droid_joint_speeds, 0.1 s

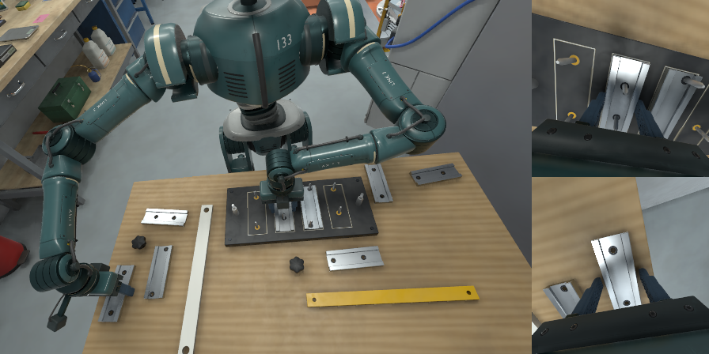R joints 58 62 -67 71 -102 80 17, 487 -479 913, 0 0 -100, -17 -99 0, 64. L joints 77 17 -99 110 74 -83 89, 339 3 934, 0 0 -100, 11 99 0, 51. Torso joints 480. Base. Camera 679 -38 1601, -57 1 -82, 15 98 -9

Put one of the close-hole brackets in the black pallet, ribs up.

[0.04, -0.07, -0.02, -0.11, 0.01, 0.10, -0.04, 0.63, -0.02, 0.00, -0.02, -0.01, -0.05, 0.03, 0.00, 0.41, -0.001, 0.000, 0.000, 0.00]
